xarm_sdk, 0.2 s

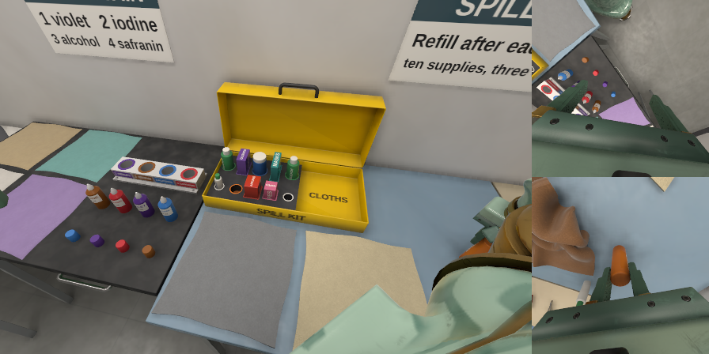R 79 -605 78, 1 -16 -99, 100 4 0, 30. L 484 225 319, 0 0 -100, 0 100 0, 110. Base. Head -31 46. Camera 120 -42 569, 59 -36 -72, -52 -85 0
right.set_servo_cartesian([79.4, -604.7, 78.1, -180.0, 9.2, 92.5])
right.set_gripper_position(228)
left.set_servo_cartesian([484.3, 225.4, 319.2, -180.0, 0.0, -180.0])
left.set_gripper_position(850)
base.move(0.0, 0.0, 0.0)
head.move(-31.5, 45.8)

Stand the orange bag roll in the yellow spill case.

right.set_servo_cartesian([79.7, -604.8, 77.7, -179.9, 9.2, 92.5])
right.set_gripper_position(178)
